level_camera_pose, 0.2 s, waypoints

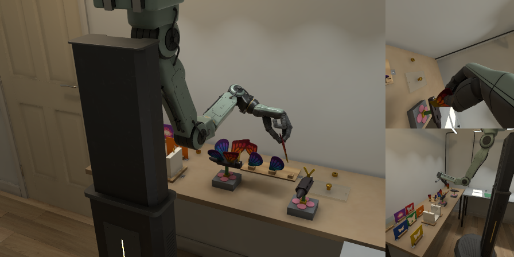R 335 768 1535, 27 80 -54, 96 -29 4, 0, tips 19 47 148, 30 62 150, 8 63 149, -14 51 67. Base. Camera 1015, -2 42 91, 100 4 0
R584692634527580446596471504000t500500500i500500500m500500500r500500500 B500500500

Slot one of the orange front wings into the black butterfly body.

R585693625520577439590461481000t503524490i497486494m499490494
